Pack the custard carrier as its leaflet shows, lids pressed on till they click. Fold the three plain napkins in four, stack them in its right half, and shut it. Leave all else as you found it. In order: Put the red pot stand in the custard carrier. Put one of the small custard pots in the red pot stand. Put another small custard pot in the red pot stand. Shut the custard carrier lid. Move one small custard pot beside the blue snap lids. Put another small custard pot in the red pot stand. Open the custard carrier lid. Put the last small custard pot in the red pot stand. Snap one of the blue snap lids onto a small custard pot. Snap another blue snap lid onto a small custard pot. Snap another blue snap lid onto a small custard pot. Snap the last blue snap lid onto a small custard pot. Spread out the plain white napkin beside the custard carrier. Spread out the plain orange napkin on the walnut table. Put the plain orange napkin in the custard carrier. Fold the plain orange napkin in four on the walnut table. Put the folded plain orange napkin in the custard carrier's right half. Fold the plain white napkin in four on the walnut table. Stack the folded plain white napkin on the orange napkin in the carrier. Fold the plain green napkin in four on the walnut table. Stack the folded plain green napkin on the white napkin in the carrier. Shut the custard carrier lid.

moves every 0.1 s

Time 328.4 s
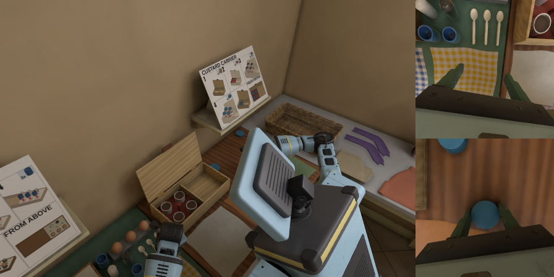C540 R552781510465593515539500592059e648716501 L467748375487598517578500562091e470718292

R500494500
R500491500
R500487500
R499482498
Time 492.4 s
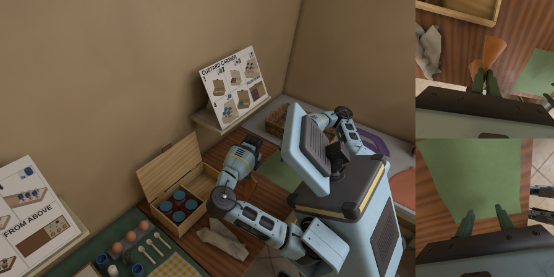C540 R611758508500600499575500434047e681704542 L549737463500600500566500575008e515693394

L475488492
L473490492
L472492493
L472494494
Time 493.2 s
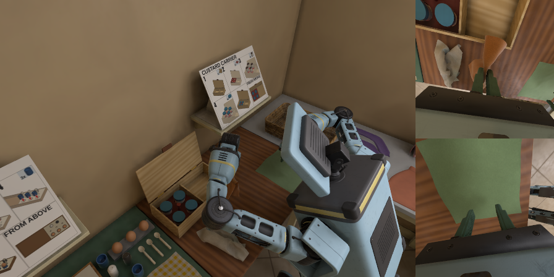C540 R611758508500600499575500434047e681704542 L525730457501600500566500575008e511693383

L470499495
L471499496
L471499497
L471500499
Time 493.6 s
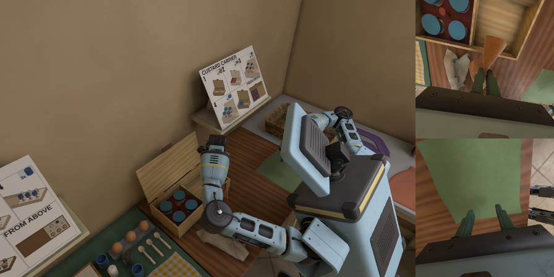C540 R611758508500600499575500434047e681704542 L511730455501600500566500575008e510694380

L471501501
L472501503
L472502506
L472503508
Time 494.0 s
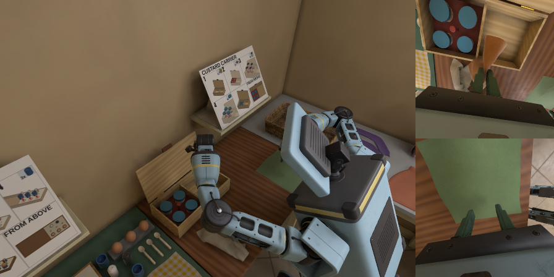C540 R611758508500600499575500434047e681704542 L499731456501600500566500575008e510695383

L474504509
L477505509
L481508508e504500510
L485510506
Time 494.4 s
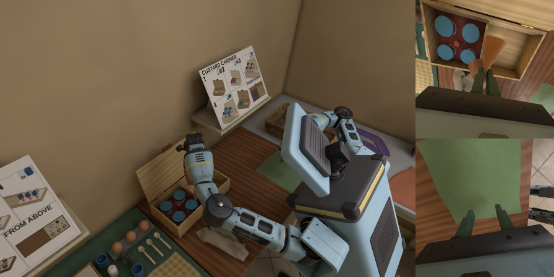C540 R611759508500600499575500434047e681705542 L488733460501600500566500575008e512696389

L490512505
L494515504
L497518502
L500518501
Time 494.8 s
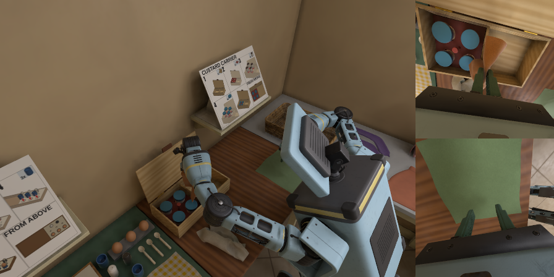C540 R611758508500600499575500434047e681705542 L485740462500600500566500575008e512699391

L500517501
L500515500
L501512500
L501510500
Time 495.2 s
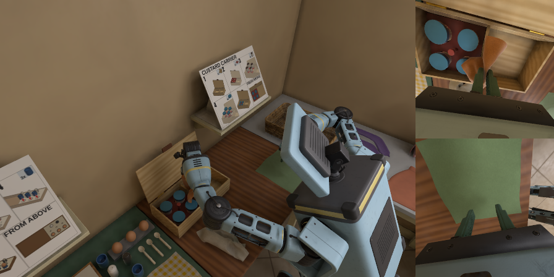C540 R611758508500600499575500434047e681705542 L485746462500600500566500575008e511702390

L500507501
L500504501
hold
hold
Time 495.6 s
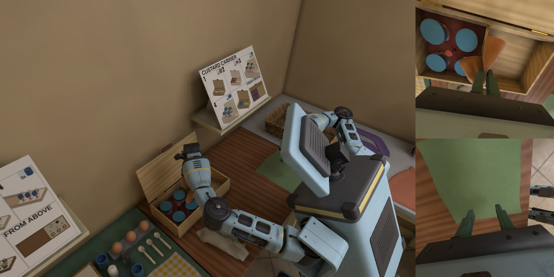C540 R611758508500600499575500434047e681705542 L486749462500600500566500575008e511704390

hold
hold
L500500500
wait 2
L501502501
L502504502
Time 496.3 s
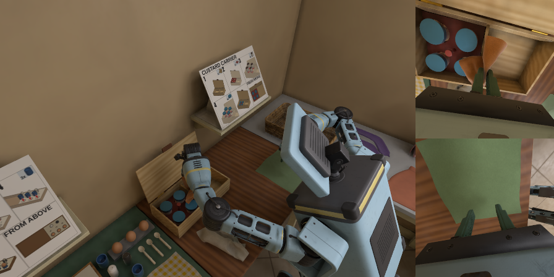C540 R611758508500600499575500434047e681705542 L486749462500600500566500575008e511704390

L503507504
L505510506
L507512508
L507512509500500501500
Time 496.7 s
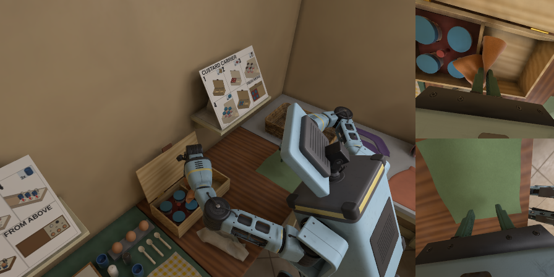C540 R611758508500600499575500434047e681705542 L488754465500600500566500575008e511706391

L508511510
L510511511e503501506
L510511511
L509510511
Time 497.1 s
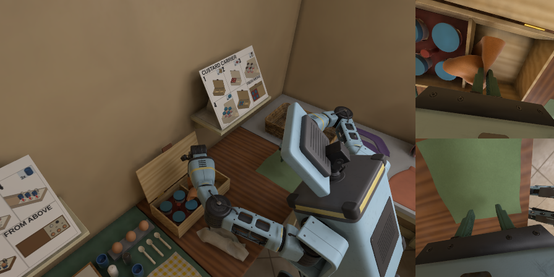C540 R611758508500600499575500434047e681704542 L492758469499600500566501575008e512707395

L509511510
L509509511
L510510511
L510511511
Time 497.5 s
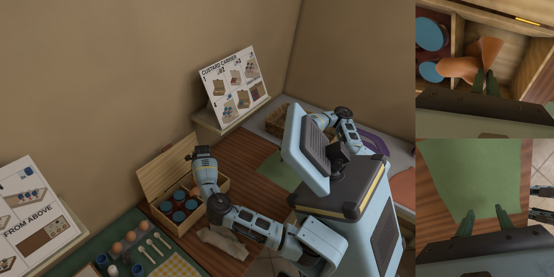C540 R611758508500600499575500434047e681704542 L497763475499600500566501575008e513709399

L509511510
L508512510
L508513509
L508513509
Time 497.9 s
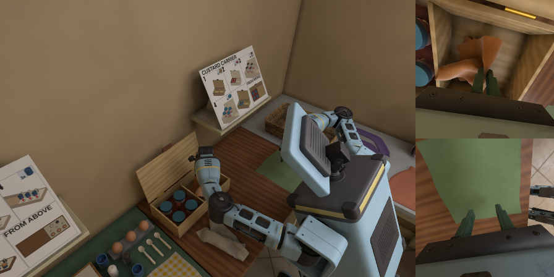C540 R611758508500600499575500434047e681704542 L500768478499600500566501575008e515712403

L508512510
L508512509
L508512509
L507511508
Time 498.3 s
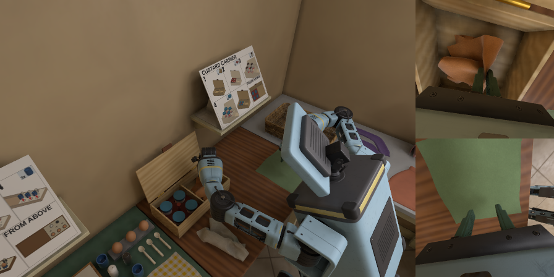C540 R611758508500600499575500434047e681704542 L504774483499600500566501575008e517715407

L507509508
L506508507
L505507505
L504506504
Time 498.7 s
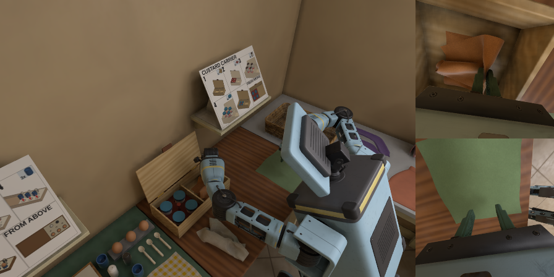C540 R611758508500600499575500434047e681704542 L506777486499600500566501575008e519717410

L502504503
L501502502
hold
hold
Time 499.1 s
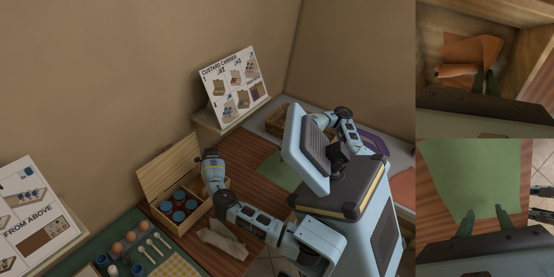C540 R611758508500600499575500434047e681704542 L507778486499600500566501575008e520718410

L500501500500500500515
L501500500
L501499501500500499504e501496501
L502497502
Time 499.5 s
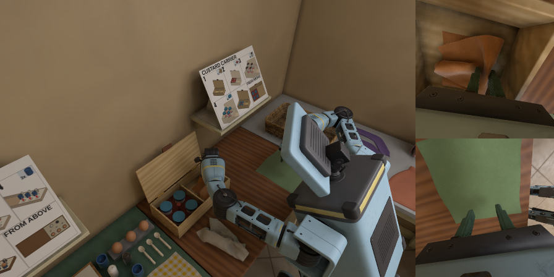C540 R611758508500600499575500434047e681704542 L507778487500600500566500575020e520717411

L503496503
L503495503
L502492503
L502491502
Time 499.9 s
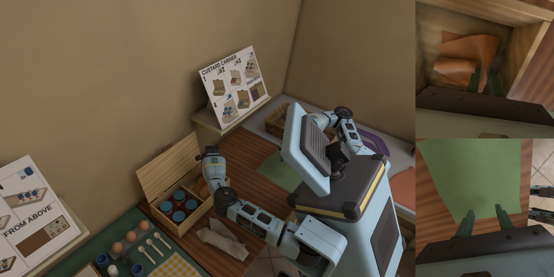C540 R611758508500600499575500434047e681704542 L508775488500600500566500575020e521716412

L502490501500500500503
L501488501
L500487500500500500503
L498486496
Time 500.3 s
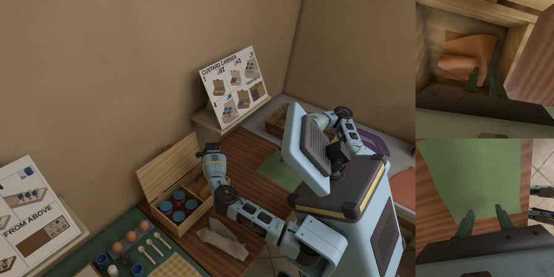C540 R611758508500600499575500434047e681704542 L509770488500600500566500575026e521714412

L496486491500500500506
L495485487
L494484485500500500506
L493484484
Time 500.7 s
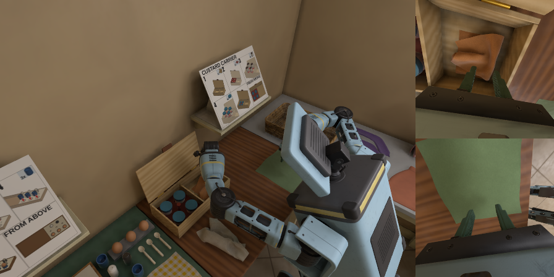C540 R611758508500600499575500434047e681704542 L506763482500600500566500575038e517710407

L494486484
L495490488
L497494493e497494493
L499497497
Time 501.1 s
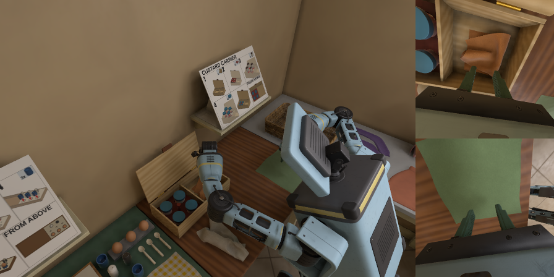C540 R611759508500600499575500434047e681704542 L504759478500600500566500575038e515708401

L500499499500500499503
hold
hold
hold
hold
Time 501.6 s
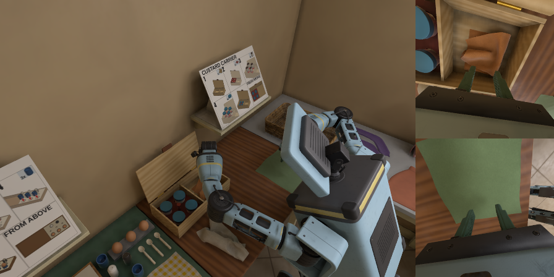C540 R611758508500600499575500434047e681705542 L504759478501600500566499575041e515708401

L499500500500502501500
L498501500500505501497
L498501500500508500500
L497502499500512500500
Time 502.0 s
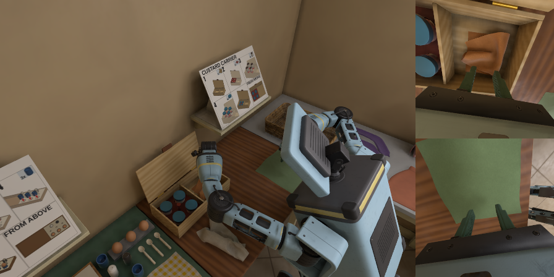C540 R611758508500600499575500434047e681705542 L503759478500600500573500568038e515708401

L497503499500514500500
L496503499500515500496
L496503499500515500500
L496503499500515500500
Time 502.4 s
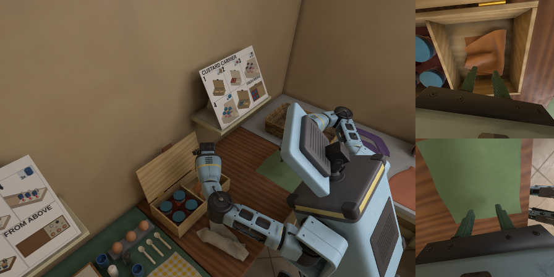C540 R611758508500600499575500434047e681705542 L502760477500600500587500550034e514709401

L496502499500515500500
L496502499500515500496
L497502499500515501500e500497501
L497502500500515501500
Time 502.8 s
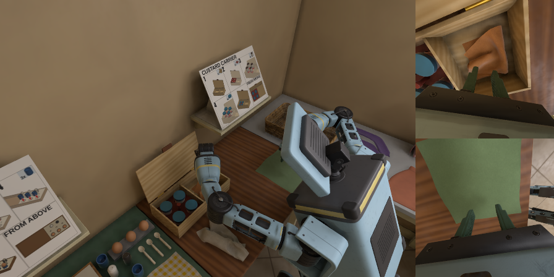C540 R611758508500600499575500434047e681704542 L500761477500600500596500528030e514709401

L496502500500515500500
L496504499499515500496
L496502499500515500500
L497503499500515500500
